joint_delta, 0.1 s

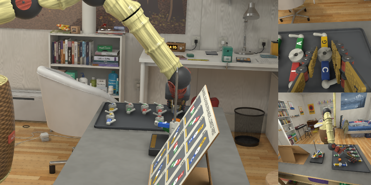R joints -12 72 -4 72 74 56 48, 751 384 37, 0 81 -58, 100 0 0, 30. Torso joints 291. Camera 696 -1428 527, -5 97 -24, 100 6 3

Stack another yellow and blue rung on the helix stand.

R501471499517491504514470
